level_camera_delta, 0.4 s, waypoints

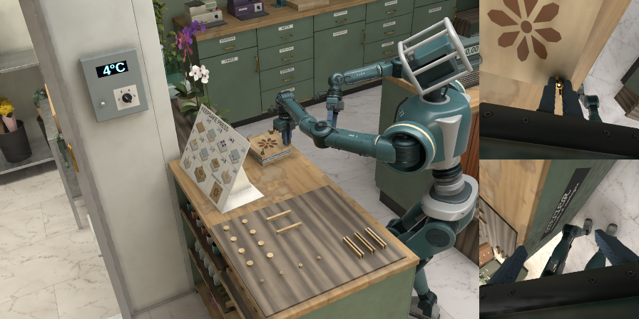R 319 1070 1891, -17 82 -55, 29 57 77, 110. L 115 1101 1843, 0 100 1, 83 0 56, 12. Base. Camera 2034, -5 54 84, 100 9 0

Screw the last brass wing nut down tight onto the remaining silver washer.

R500500500 L500499500500487500531 B500500500
